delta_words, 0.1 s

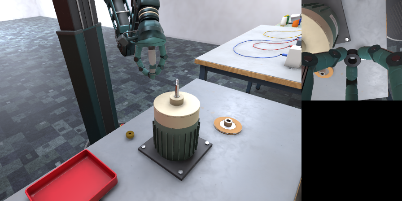R -8 248 575, 0 100 -1, -8 1 100, 20, tips 0 -17 152, 17 10 152, -17 10 152. Base. Camera 1224, -2 53 85, 100 5 0

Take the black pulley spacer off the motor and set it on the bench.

R left 14 down 52 away 18 cw 1 close 15t500511495i487493493m513492493 B500500500
